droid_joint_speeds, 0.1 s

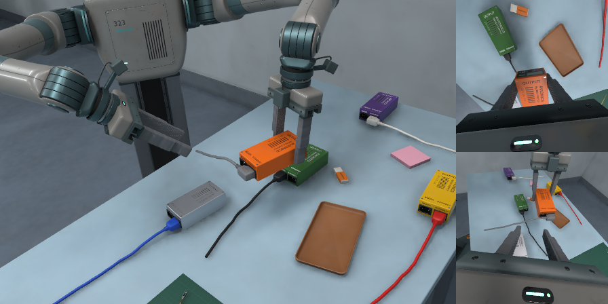R joints 100 23 -98 71 -40 60 -60, 714 37 252, -7 75 -66, 100 9 0, 60. L joints 110 36 -113 75 113 -79 141, 727 279 180, 3 -11 -99, 95 31 0, 70. Torso joints 688. Base. Camera 1503 -4 748, -81 15 -56, 23 97 -8

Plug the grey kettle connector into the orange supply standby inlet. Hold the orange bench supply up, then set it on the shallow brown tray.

[0.00, 0.00, 0.00, 0.00, 0.00, 0.00, 0.00, 0.53, -0.08, 0.04, -0.02, -0.36, -0.03, 0.12, 0.30, 0.53, 0.000, 0.000, 0.000, 0.00]
